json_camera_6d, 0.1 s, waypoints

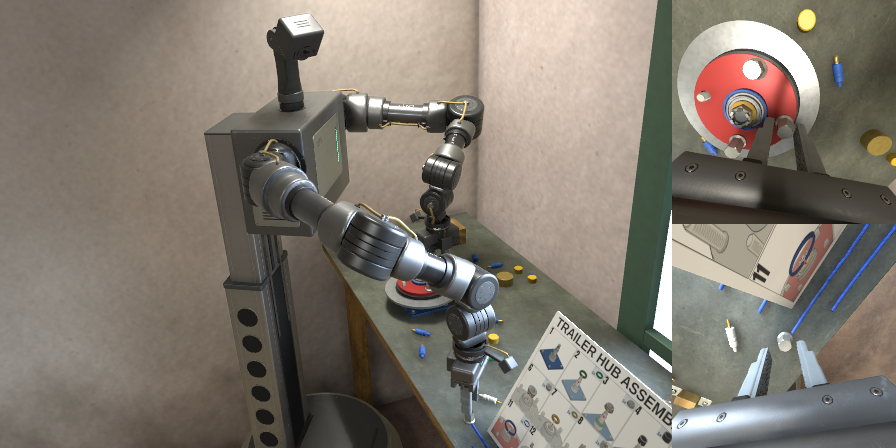R 281 372 1313, 9 90 42, -46 41 -78, 34. L 285 122 1735, 9 90 43, 91 -25 34, 27. Base. Camera 971, -9 -90 -43
{"right": {"position": [0.281, 0.372, 1.313], "rotation": [0.881, 0.129, -0.455, -0.465, 0.412, -0.784], "gripper": 0.034}, "left": {"position": [0.285, 0.122, 1.735], "rotation": [-0.411, -0.355, 0.840, 0.907, -0.252, 0.338], "gripper": 0.027}, "base": [0.000, 0.000, 0.000]}

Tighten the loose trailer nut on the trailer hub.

{"right": {"position": [0.282, 0.373, 1.312], "rotation": [0.880, 0.127, -0.457, -0.466, 0.412, -0.783], "gripper": 0.034}, "left": {"position": [0.285, 0.122, 1.735], "rotation": [-0.208, -0.399, 0.893, 0.974, -0.171, 0.151], "gripper": 0.010}, "base": [0.000, 0.000, 0.000]}
